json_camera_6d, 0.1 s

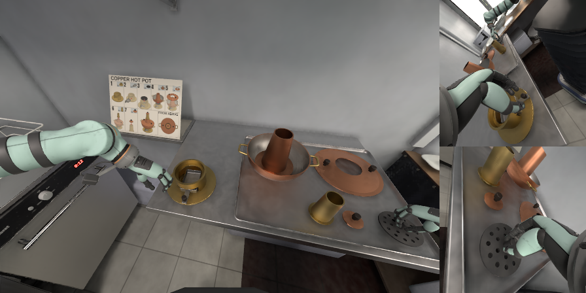R 565 243 481, 0 74 67, -51 -58 64, 6, tips 13 29 104, 20 46 105, 5 49 106. L -183 121 467, 0 74 67, -100 -1 0, 24, tips 13 -21 105, 20 -58 105, 6 -58 105. Base. Head 0 37. Camera 1406, 0 -74 -67
{"right": {"position": [0.565, 0.243, 0.481], "rotation": [-0.861, 0.343, -0.374, -0.508, -0.576, 0.640], "gripper": 0.006, "thumb": [0.013, 0.029, 0.104], "index": [0.020, 0.046, 0.105], "middle": [0.005, 0.049, 0.106]}, "left": {"position": [-0.183, 0.121, 0.467], "rotation": [-0.007, 0.672, -0.741, -1.000, -0.006, 0.005], "gripper": 0.024, "thumb": [0.013, -0.021, 0.105], "index": [0.020, -0.058, 0.105], "middle": [0.006, -0.058, 0.105]}, "base": [0.000, 0.000, 0.000], "head": [0.002, 0.641]}

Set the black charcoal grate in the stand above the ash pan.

{"right": {"position": [0.558, 0.208, 0.453], "rotation": [-0.824, 0.382, -0.419, -0.567, -0.551, 0.613], "gripper": 0.000, "thumb": [0.014, 0.041, 0.100], "index": [0.019, 0.042, 0.104], "middle": [0.004, 0.042, 0.103]}, "left": {"position": [-0.183, 0.121, 0.467], "rotation": [-0.007, 0.672, -0.741, -1.000, -0.006, 0.005], "gripper": 0.025, "thumb": [0.013, -0.020, 0.105], "index": [0.020, -0.057, 0.105], "middle": [0.006, -0.058, 0.105]}, "base": [0.000, 0.000, 0.000], "head": [0.000, 0.642]}
